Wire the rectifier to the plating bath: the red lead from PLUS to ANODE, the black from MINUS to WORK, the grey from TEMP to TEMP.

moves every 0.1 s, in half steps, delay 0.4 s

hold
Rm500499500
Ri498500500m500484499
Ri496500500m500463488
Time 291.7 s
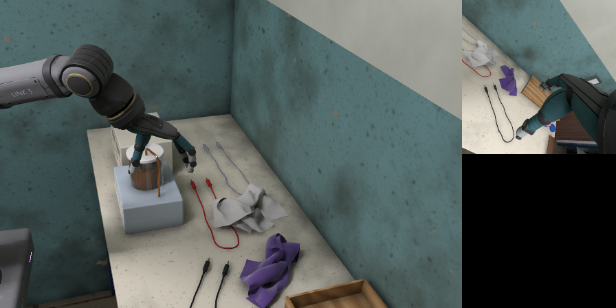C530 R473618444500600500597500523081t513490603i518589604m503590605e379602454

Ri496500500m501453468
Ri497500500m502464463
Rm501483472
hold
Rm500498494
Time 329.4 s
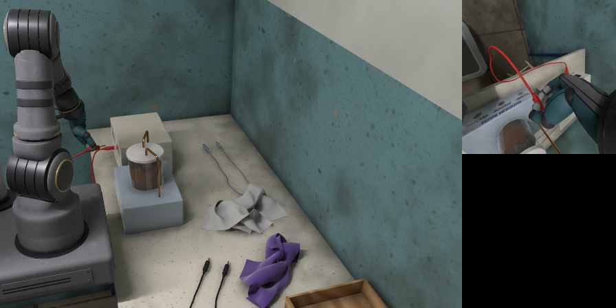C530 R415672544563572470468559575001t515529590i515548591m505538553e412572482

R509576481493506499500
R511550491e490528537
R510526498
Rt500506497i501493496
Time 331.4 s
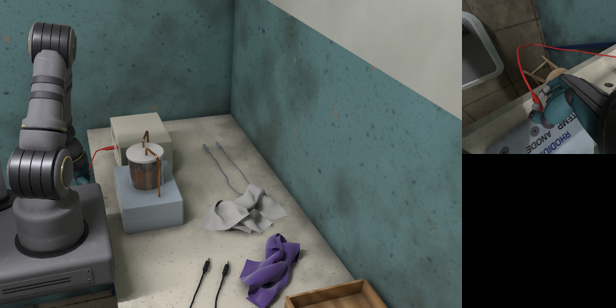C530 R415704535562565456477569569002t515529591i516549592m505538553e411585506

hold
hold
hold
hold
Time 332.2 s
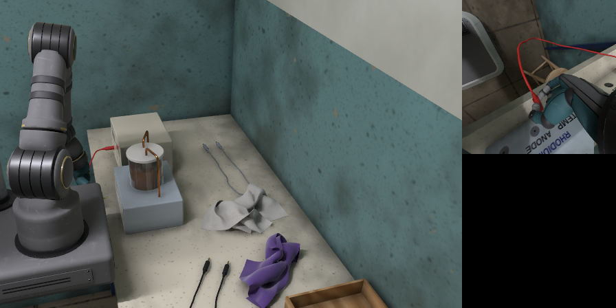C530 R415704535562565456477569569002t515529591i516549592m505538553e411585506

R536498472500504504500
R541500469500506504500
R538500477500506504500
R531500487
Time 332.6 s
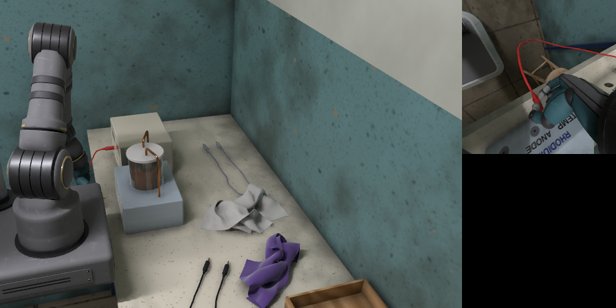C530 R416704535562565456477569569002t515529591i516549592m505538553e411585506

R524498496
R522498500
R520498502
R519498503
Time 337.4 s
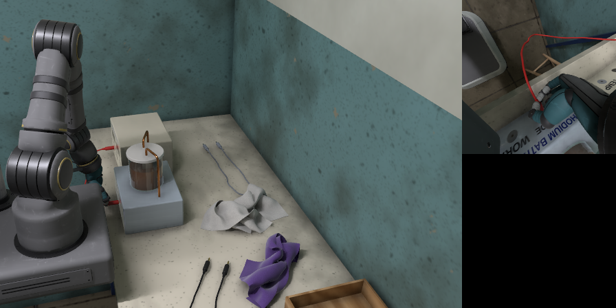C530 R424704531558567453477568569000t516530590i516546591m506536555e415583503

hold
hold
R511498500t500507497i502493497
R506498498t500508496i502492496
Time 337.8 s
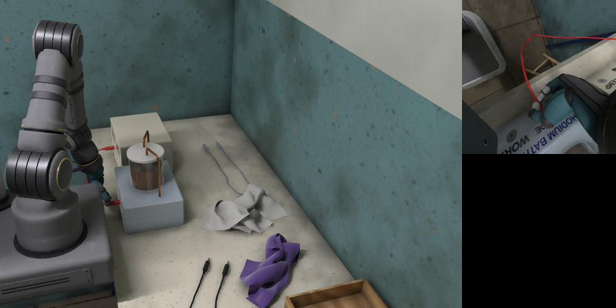C530 R425704531558567454477568569000t516530590i516546591m506538553e416583504

R501498497t500509496
R497498497
Rt498504498i496497497m500499502
R498498496t497496501i494505500m500498506
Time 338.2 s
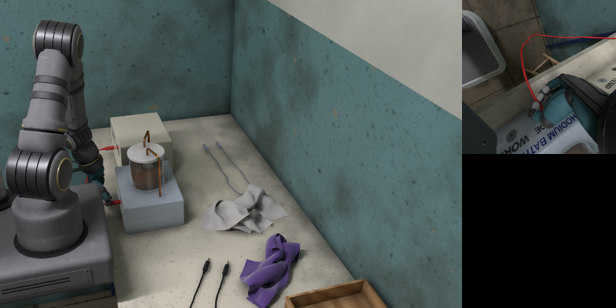C530 R426704531558567454477568569000t517530590i517545591m506538553e416583504

Rt498491502i495512501m500500506
Rt499489502i497514501m500500505
Rt499492501i497510500m500500505
Rt499497499i498504500
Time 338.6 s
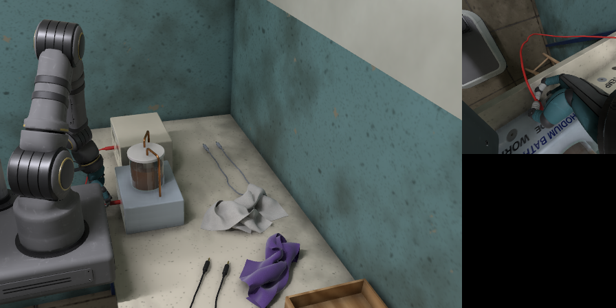C530 R425704531558567453478568570000t516530590i519545591m506538554e416583504

hold
hold
hold
R502498499
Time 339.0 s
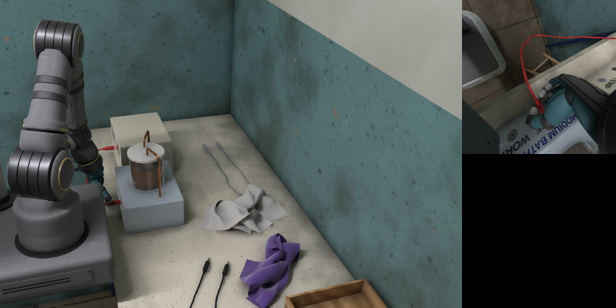C530 R425704531558567453478568570015t514520591i514558592m506537561e415583503

R497488503
R489476509
R480462515
R476454519
R479456518
R484466513
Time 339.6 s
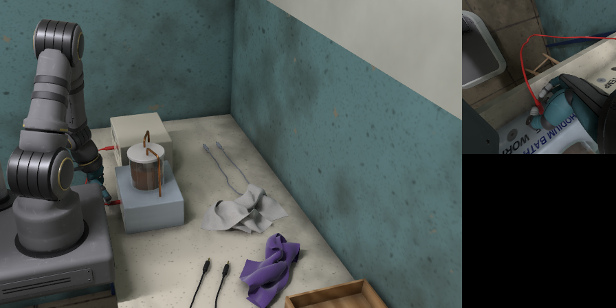C530 R425703531558567453478568570015t514520590i514558592m506537563e415583503

R492480506
R496490502
hold
hold
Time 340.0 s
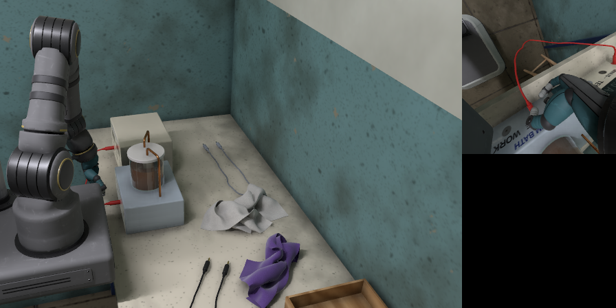C530 R422697534558567453478568570015t514520590i514558592m506537563e415580500

hold
hold
B494498500
B484495500
B471491500
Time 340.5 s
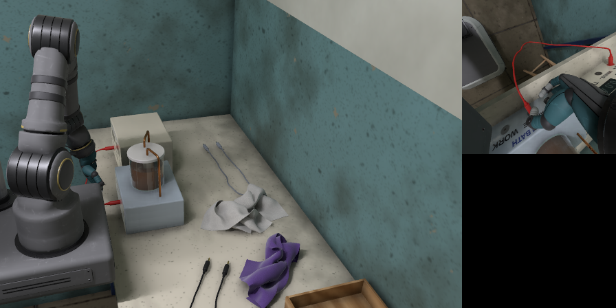C530 R420695535558567453478568570015t514520590i514558592m506537563e415580498

B459488500
B449485500
B442482500
B438481500
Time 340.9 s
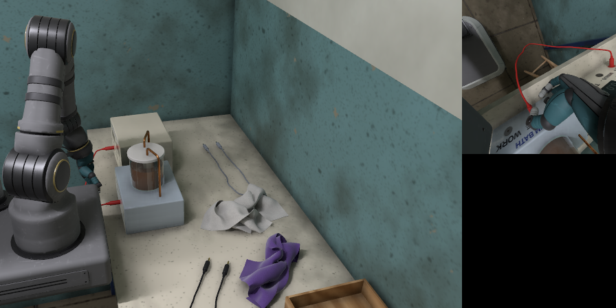C530 R418695533558567453478568569015t514520590i514558592m506537563e413579497

B435480500
B434480501
B437480501
B442482500
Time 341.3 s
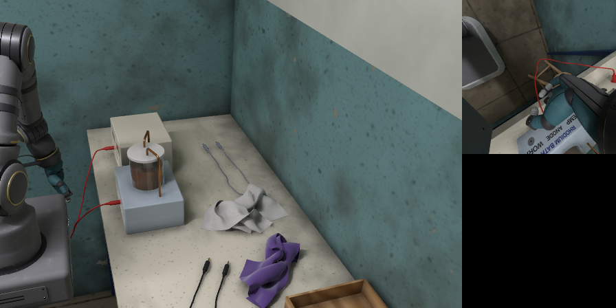C530 R399695520558567453478568570015t514520590i514558592m506537563e396579485

B449485500
B458488500
B470491500
B482494500
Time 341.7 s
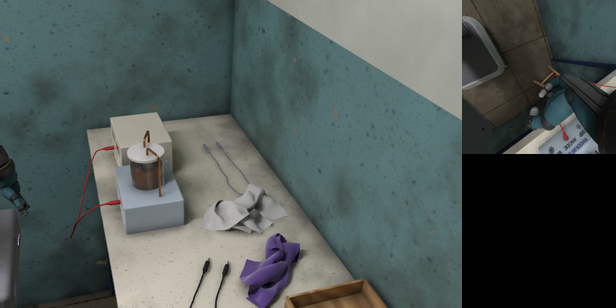C530 R379695506558567453478568570015t514520590i514558592m506537563e374580469

hold
hold
hold
hold
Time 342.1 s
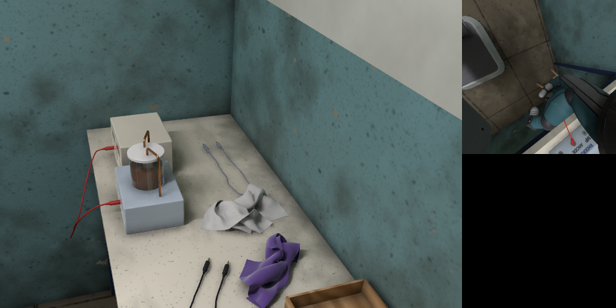C530 R363695494558567453478568570015t514520590i514558592m506537563e359580459

hold
hold
hold
R518500497502510504500
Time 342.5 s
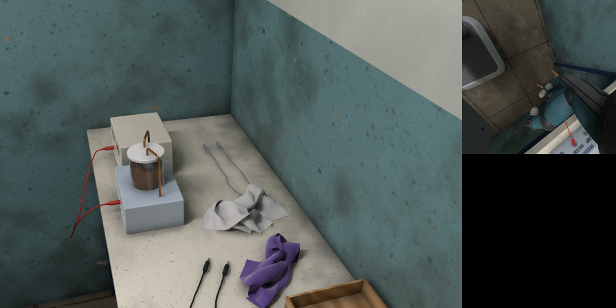C530 R362695494558567453478568570015t514520590i514558592m506537563e357580458

R536500493503520507500
R569500488508540514500
R597500483512556519500
R619502478516568522500
R629502476518574523500
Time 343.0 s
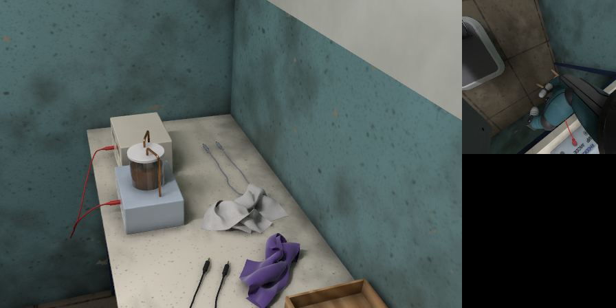C530 R363695494557567452479568570015t514520590i514558592m506537563e358579458

R631502477523574523500
R631502477525574522500
R633502476526574520500
R632502474528574519500
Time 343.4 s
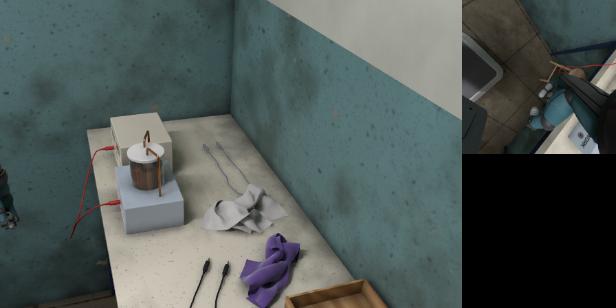C530 R377696491534575443494562578015t514520590i514558592m506537563e364578455

R632502474529574516500
R630502473530572515500
R631502475531570513500
R630502473533570510500
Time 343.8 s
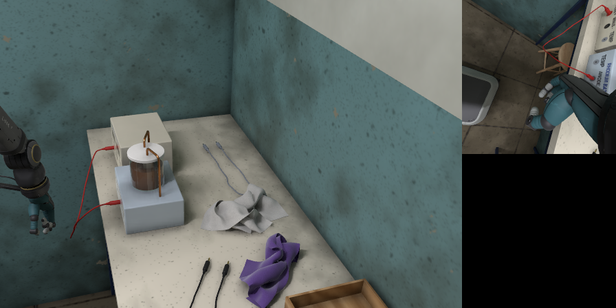C530 R394696488505583445517554583015t514520590i514558592m506537563e375579449

R630502473534570507500
R628502474533570506500
R628502474534568503500
R626504475535568500500
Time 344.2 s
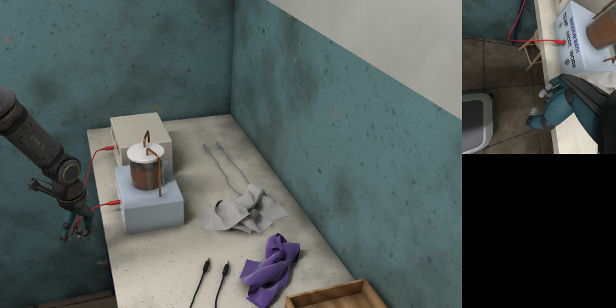C530 R414697485477590463546544577015t514520590i514558592m506537563e386581442

R628504474535566496500
R626504475534566494500
R626502475535566490500
R624502475534564488500
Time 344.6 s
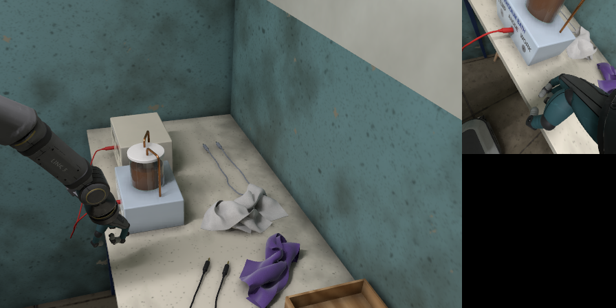C530 R434697482464593491572533561015t514520590i514558592m506537563e396586434

R624504475533564486500
R624504475532564484500
R623504478532562482500
R620504480528560479500
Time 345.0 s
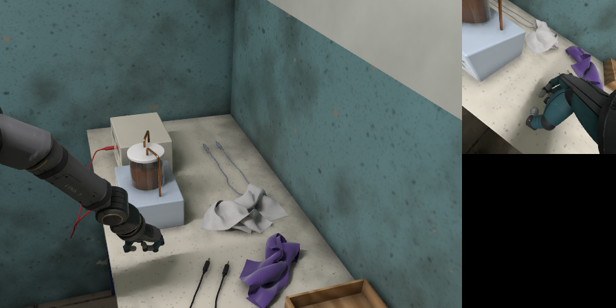C530 R457698479470592525592521533015t514520590i514558592m506537563e404592425

R608508483524552479500
R589512484520544481500
R559520490513530486500
R531522496
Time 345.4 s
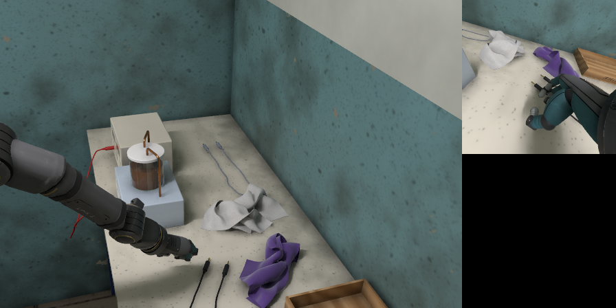C530 R477699476491587548600510502015t514520590i514558592m506537563e409600420

R511518500
hold
hold
R500500500
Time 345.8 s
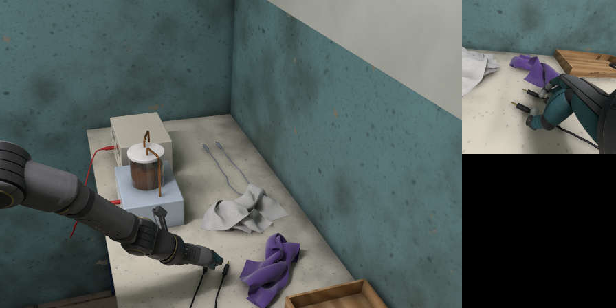C530 R491700474509582556598502481015t514520590i514558592m506537563e414608418

hold
hold
hold
R500500500
R498500501
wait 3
R502508510t501503500i501497500
R502516519t500502500i500498499m500500499
